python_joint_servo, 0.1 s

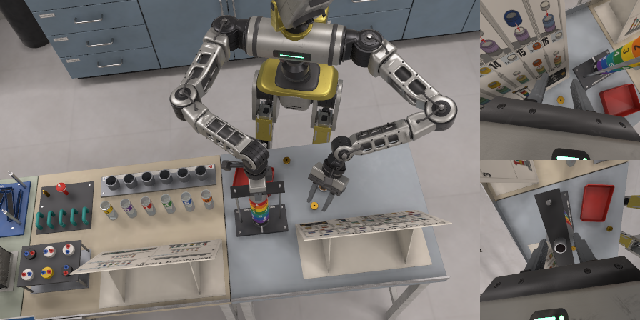R joints 92 14 -84 75 -91 98 134, 503 -40 267, 1 -2 -100, -96 -28 0, 50. L joints 87 52 -105 120 49 -54 -121, 473 144 167, 53 -23 -82, -41 -91 0, 44. Torso joints 454. Base. Camera 1116 150 1625, -45 -17 -88, -21 97 -8
right.servo_j([1.608, 0.247, -1.464, 1.302, -1.582, 1.704, 2.337])
right.gripper.move(0.050)
left.servo_j([1.514, 0.912, -1.830, 2.094, 0.853, -0.941, -2.117])
left.gripper.move(0.044)
torso.move(0.454)
base.move(0.000, 0.000, 0.000)

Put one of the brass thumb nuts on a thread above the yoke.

left.servo_j([1.486, 0.866, -1.816, 2.097, 0.814, -1.039, -1.970])
